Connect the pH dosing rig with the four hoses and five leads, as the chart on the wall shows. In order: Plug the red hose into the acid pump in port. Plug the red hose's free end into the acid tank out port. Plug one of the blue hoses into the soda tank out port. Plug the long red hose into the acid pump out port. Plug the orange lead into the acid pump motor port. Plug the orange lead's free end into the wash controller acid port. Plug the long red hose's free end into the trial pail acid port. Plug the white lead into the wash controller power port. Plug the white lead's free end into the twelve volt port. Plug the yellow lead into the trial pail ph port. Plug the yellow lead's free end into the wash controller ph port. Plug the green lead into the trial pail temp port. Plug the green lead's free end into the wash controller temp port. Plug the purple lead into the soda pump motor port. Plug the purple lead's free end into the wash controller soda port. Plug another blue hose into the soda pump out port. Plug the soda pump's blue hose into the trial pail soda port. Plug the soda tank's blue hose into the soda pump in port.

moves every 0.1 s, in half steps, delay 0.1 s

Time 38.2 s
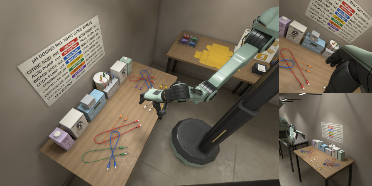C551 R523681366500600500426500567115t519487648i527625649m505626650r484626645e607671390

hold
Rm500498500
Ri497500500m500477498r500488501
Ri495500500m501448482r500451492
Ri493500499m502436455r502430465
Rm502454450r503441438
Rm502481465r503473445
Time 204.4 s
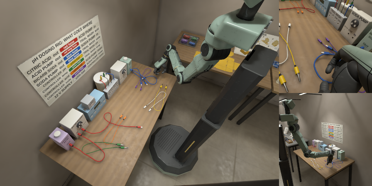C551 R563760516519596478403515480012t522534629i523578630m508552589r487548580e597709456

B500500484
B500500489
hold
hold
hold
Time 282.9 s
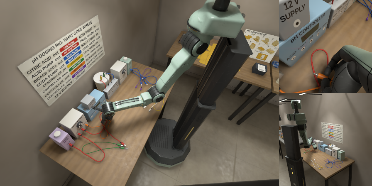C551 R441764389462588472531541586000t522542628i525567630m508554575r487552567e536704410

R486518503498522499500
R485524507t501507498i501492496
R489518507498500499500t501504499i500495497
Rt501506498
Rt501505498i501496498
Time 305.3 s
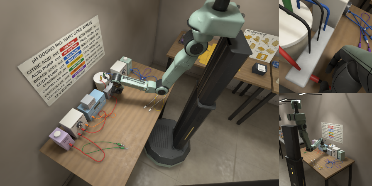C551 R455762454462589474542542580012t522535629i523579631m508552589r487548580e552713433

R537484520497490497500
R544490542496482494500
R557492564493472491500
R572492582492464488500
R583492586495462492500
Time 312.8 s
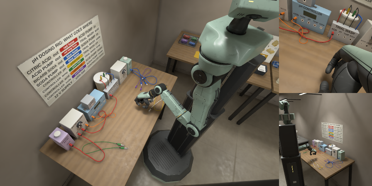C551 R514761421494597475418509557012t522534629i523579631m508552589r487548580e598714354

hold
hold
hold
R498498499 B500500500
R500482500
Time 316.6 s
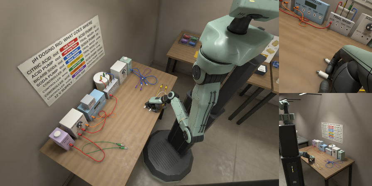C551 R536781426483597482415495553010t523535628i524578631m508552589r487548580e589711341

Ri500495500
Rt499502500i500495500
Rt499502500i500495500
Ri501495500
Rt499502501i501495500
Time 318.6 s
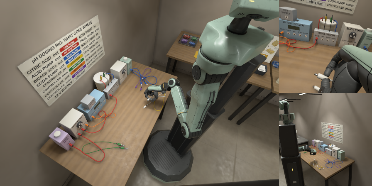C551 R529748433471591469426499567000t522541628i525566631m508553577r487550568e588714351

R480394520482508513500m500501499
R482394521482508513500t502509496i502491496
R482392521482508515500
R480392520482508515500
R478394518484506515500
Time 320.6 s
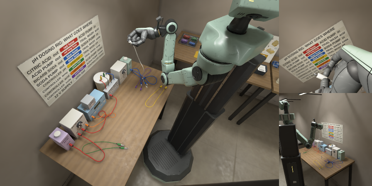C551 R492633451434541437436513576000t523541628i526565631m508554576r487552567e560690439

Rt501506498i500496498
Rt501505498
Ri501496498m500500501
Rr500499501
hold
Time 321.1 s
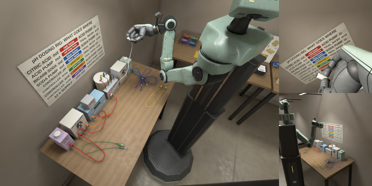C551 R490629451433539437436513576000t523541628i525566632m508554576r487552567e559688441

hold
hold
hold
hold
hold
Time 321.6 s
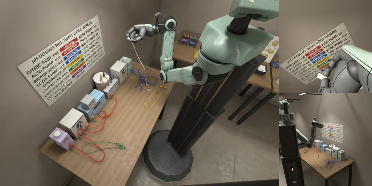C551 R490629451433539437436513576000t523541628i525566632m508554576r487551568e559688441

hold
hold
hold
hold
hold
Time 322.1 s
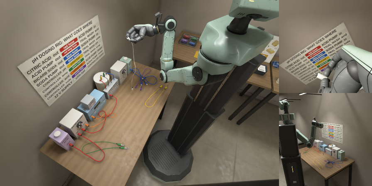C551 R490629451433539437436513576000t523541628i525566632m508554576r487551568e559688441

hold
hold
hold
hold
hold
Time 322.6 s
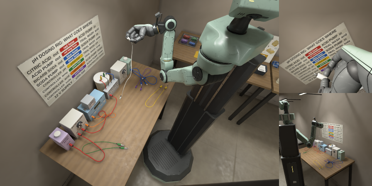C551 R490629451433539437436513576000t523541628i525566632m508554576r487551568e559688441

hold
hold
hold
hold
hold
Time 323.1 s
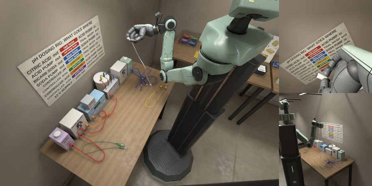C551 R490629451433539437436513576000t523541628i525566632m508554576r487551568e559688441

hold
hold
hold
hold
hold
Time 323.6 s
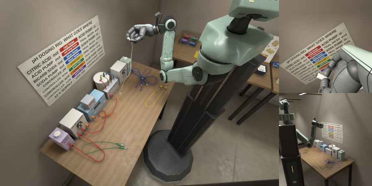C551 R490629451433539437436513576000t523541628i525566632m508554576r487551568e559688441

hold
hold
hold
hold
hold
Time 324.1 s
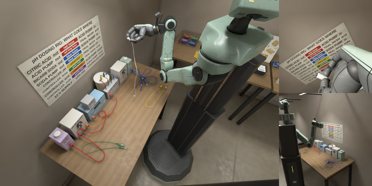C551 R490629451433539437436513576000t523541628i525566632m508554576r487551568e559688441

hold
hold
hold
hold
hold
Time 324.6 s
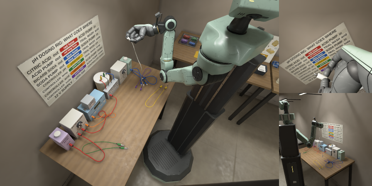C551 R490629451433539437436513576000t523541628i525566632m508554576r487551568e559688441

hold
hold
hold
R506518496498498499500
R513542488497494501500
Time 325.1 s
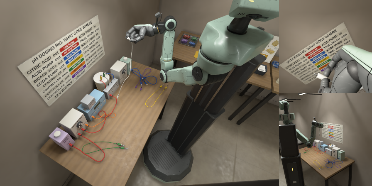C551 R490629451433539437436513576000t523541628i525566632m508554576r487551568e559688441

R522566474497492501500
R528582464496490500500
R535586453493488502500
R535582445493486502500t502506498i501495497
R537580441494488500500t502507497i501494496r500501499
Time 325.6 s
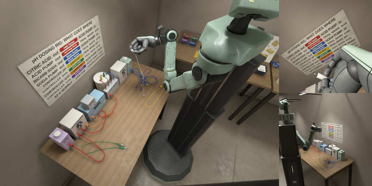C551 R498650441439535429429515569000t523541628i525566632m508554576r487551568e570705420

R534580438494488498500t502508497i501493496
R523580434493490495500t501509496i501492496m500500499
R511580431492496493500
R497582433493502491500i502491496
R485582432493504491500t501508496i501493496
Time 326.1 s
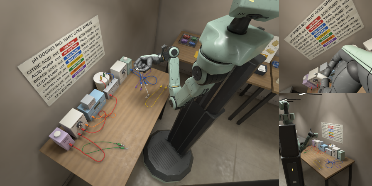C551 R504670425445532423425521563000t523541628i525566631m508554576r487552567e576714397

R478580432493506489500t501507497i501494497
R478580434493508489500t501508496i501493496
R473580436494510487500t502509496i502492496
R465578440496510483500i502491495
R459574449496508482500
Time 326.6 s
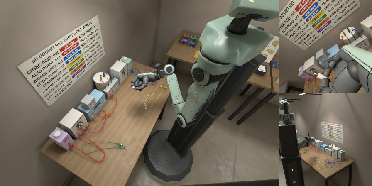C551 R498695404443533425433534566000t523541628i525566632m508554575r487552567e589716364

R455572453497508480500
R450570456496508477500
R448570457496508477500
R446570461497510480500
R445572465498514478500
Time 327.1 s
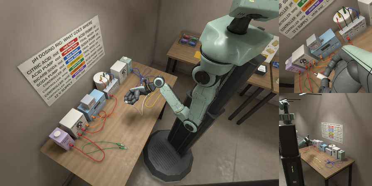C551 R486713392446541426444548568000t523541628i525565631m508554575r487552567e596716363

R441576474498518476500
R438582488499524474500
R434582501502530473500
R433582509502534471500
R433580513505536470500
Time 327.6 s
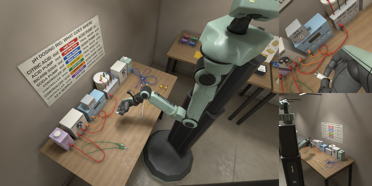C551 R471736387444553436470559575000t523541628i525565631m508554575r487552567e591717371

R434576518508538467500
R435566520511536466500
R436556523516534463500
R443546521516530463500
R450538520512526468500
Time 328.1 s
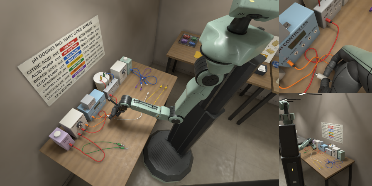C551 R451759393448577463520553583000t523541628i525565631m508554575r487552567e559714377

R456536520509522471500
R464536516506516479500
R472532513502508488500
R484520509
R497504503500502500500
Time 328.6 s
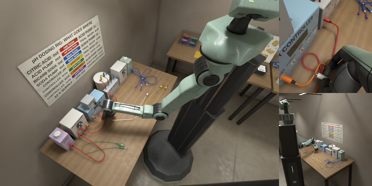C551 R442769398460588475541542581000t524541628i525565631m508554575r487552567e541708378

Rt501508496i501493496
Rt501506498i500496498
Rt501504498
Rm500500501
R490502505r500499501
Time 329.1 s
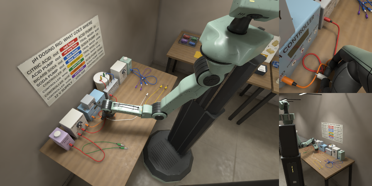C551 R441769399460588475542542580000t523541628i525566632m508554575r487552567e541708378

R473502515499500497500
R460502521
R455502524t501505498
R459502523499502497500t501506497i501495497
R468498516t501507497i501494497r500501499
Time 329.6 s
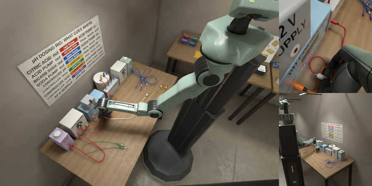C551 R434770403461588474542542580000t523541628i525566632m508554576r487551568e532703380

R481496510t500508497i502491495
Rt500507498i502492496m500500499
R499500502t500504499i501495497
hold
Rm500500501
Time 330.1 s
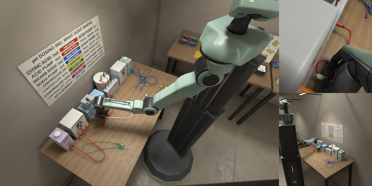C551 R429770405462589474544542580000t523541629i525565631m508554576r487552567e526699382

Rr500499501
hold
R497498501
R494498504
R492500505
R489500507
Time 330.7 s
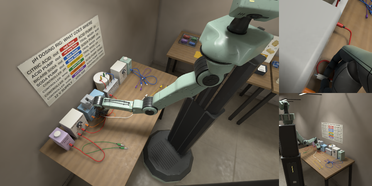C551 R428770406461589474544542580000t522541629i525565631m508554577r487551568e525699382

R492498505
Rt500505498i501494497
Rt501506498
Rt501507497i501493496r500501499
Rt501509496i502491495
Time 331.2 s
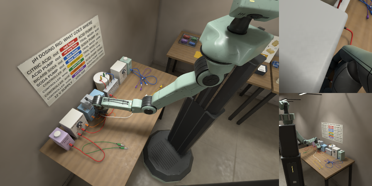C551 R427770407461589474544542580000t522541629i525565631m508554577r487551568e524697382

Rt502515492i503485491m500499501r500500501
R496500500t503521488i504479486
R493498502t503521488i504479486m499500500r500499500
R487498506t503522488m500500499r500500499
R483498506
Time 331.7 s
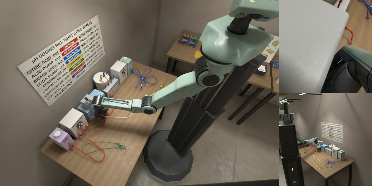C551 R427770406462589474544542580000t522542628i525565631m508554577r487551569e523697382

R480496508m500500499
R478494509501500503500
R475494510
R471494508
R471494508
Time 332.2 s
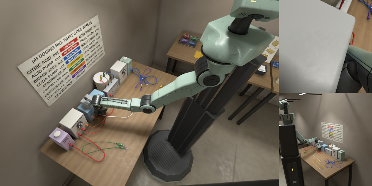C551 R425769408461589475544542580000t519543628i525566632m508554576r487551568e521695383

hold
R476490508
hold
hold
R490496503t504512494i502487492
